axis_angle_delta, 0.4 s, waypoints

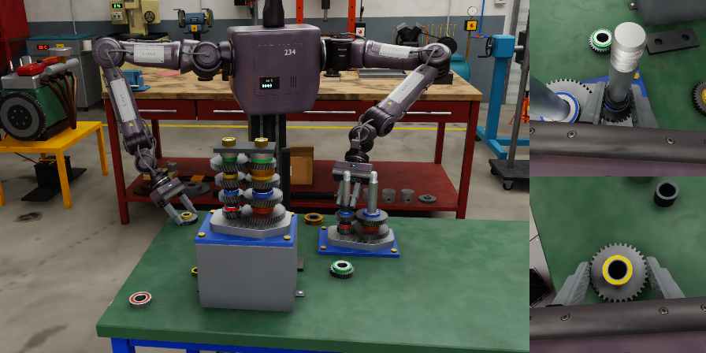R 241 -332 18, 39 53 -76, 81 -59 0, 66. L 490 110 126, 61 -41 -68, -56 -83 0, 28. Base. Camera 1747 -345 719, -92 16 -36, 18 98 -2

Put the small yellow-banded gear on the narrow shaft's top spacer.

right position: 0.0 -0.1 -0.1; gripper: 5.6
left position: 0.0 0.0 -0.5; rotation: -0.95 -0.27 0.16 0.1; gripper: 4.2
base: 0.0 0.0 0.0
